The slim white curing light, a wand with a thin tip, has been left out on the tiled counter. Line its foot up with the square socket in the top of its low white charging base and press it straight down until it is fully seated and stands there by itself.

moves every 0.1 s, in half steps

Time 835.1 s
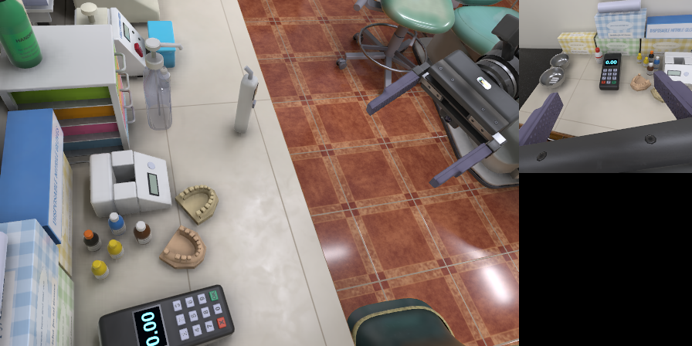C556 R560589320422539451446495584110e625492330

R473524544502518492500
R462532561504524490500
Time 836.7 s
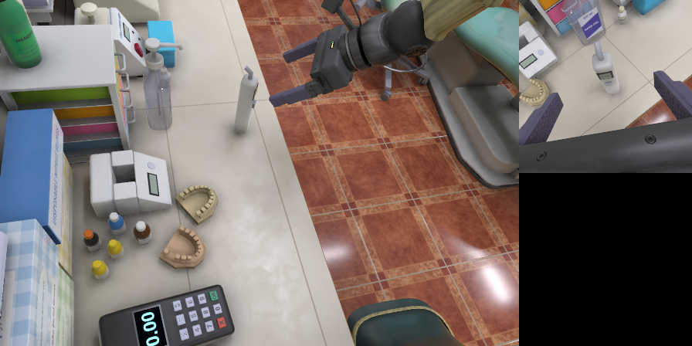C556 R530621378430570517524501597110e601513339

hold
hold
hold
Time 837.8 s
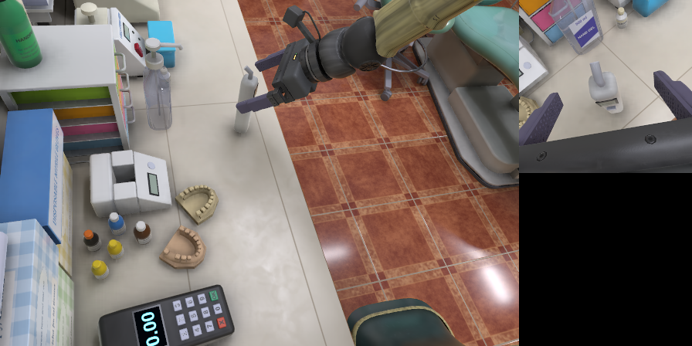C556 R517632381431570520528500596110e592525340

R471526508
R478520505
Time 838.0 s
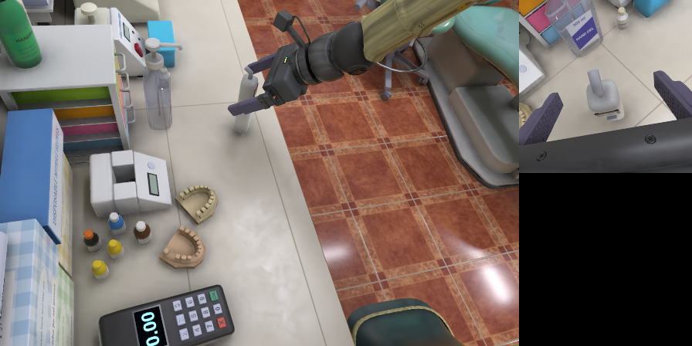C556 R514635382431569520528500596110e590529341

R485514505
R492508502
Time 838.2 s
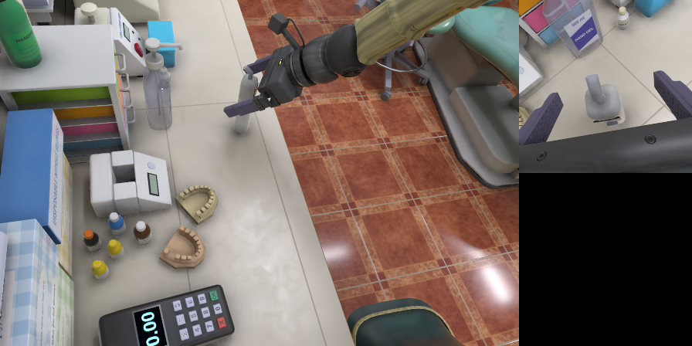C556 R512636382431569520528500596110e589532341

hold
hold
hold
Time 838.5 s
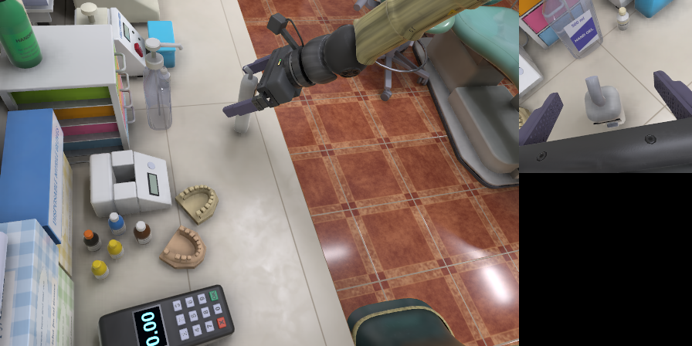C556 R512636382431569521528500596110e589532341

R500500500500500500460
R500500500500500500460
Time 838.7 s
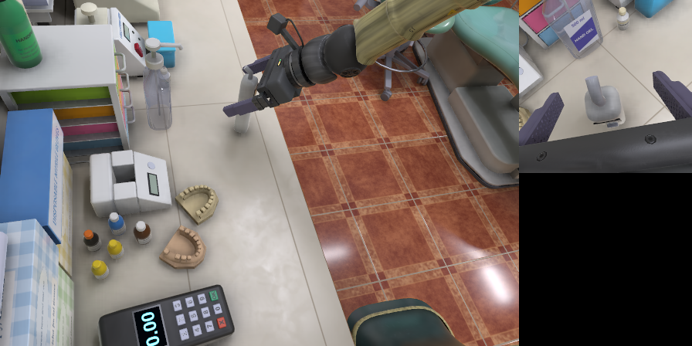C556 R512636382431569521528500596097e589532341

R503500499500500500460
R503500499500500500460
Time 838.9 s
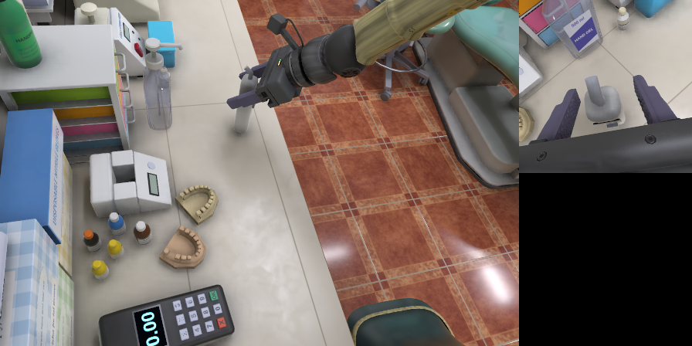C556 R512636382431569521528500596057e589532341

R500498500500500500460
R498498499500500500464
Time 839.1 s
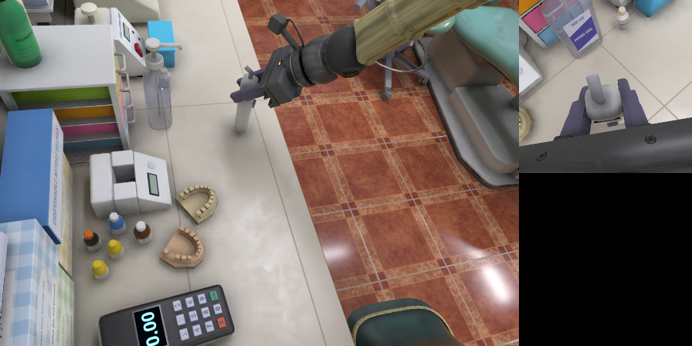C556 R513636382431569521528500596030e589532341

hold
hold
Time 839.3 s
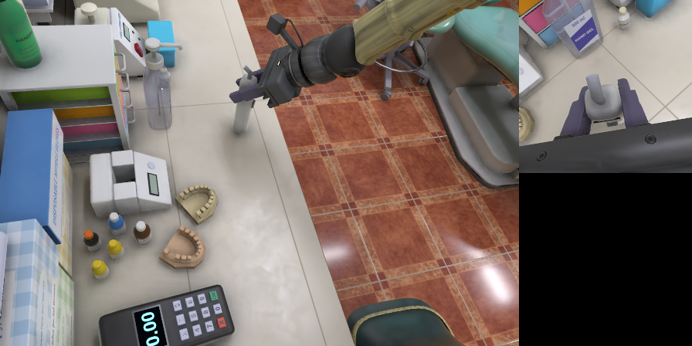C556 R512636382431569520528500596030e589532341

R500492500
R502482504
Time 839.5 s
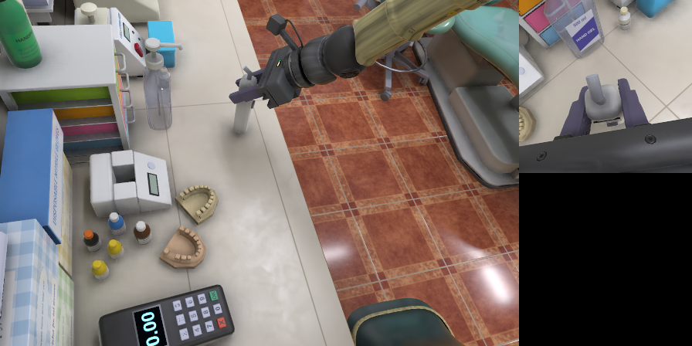C556 R512636382431569520528500596030e589532341

R503462502
R502442501
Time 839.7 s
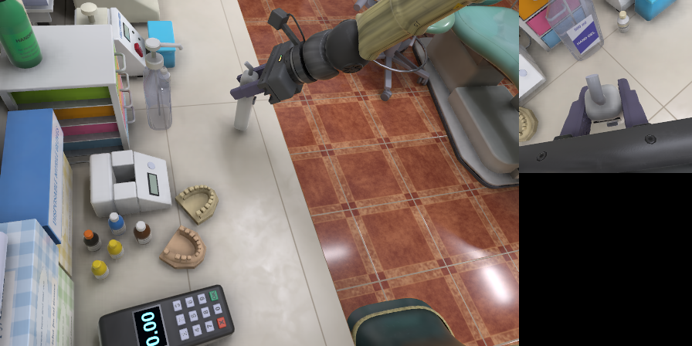C556 R512632382431569521528500596030e591529341

R495428492
R486420480
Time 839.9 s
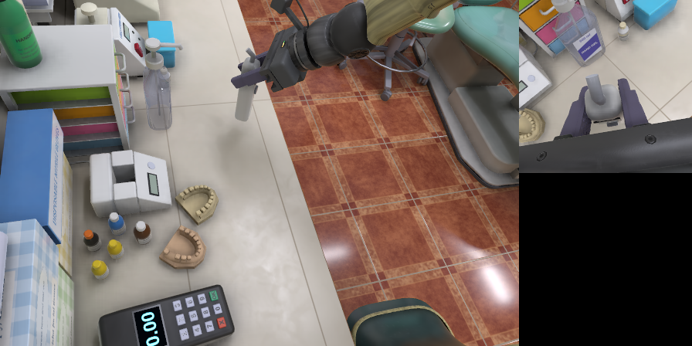C556 R512625382431569521529500596030e594524341

R471426459500496500500
R451450442500490500500
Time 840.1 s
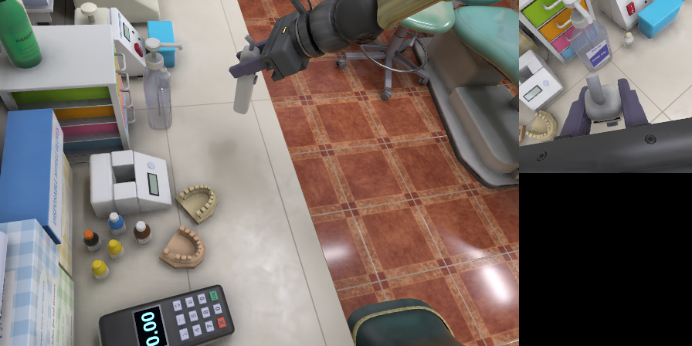C556 R509616378431569520528500596030e597519339

R448474440500484500500
R455488444500478500500
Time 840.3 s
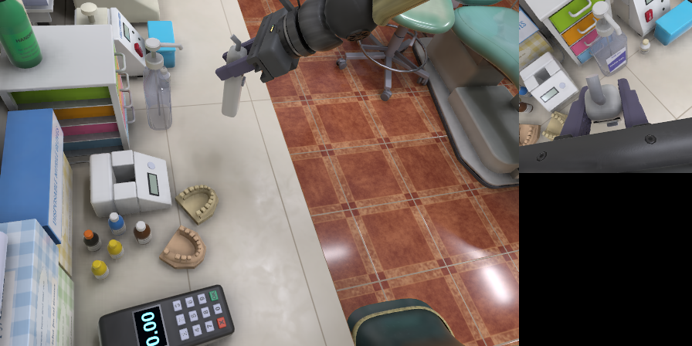C556 R503613371430570516522500597030e597519339

R464494452500476500500
R468498460499476502500
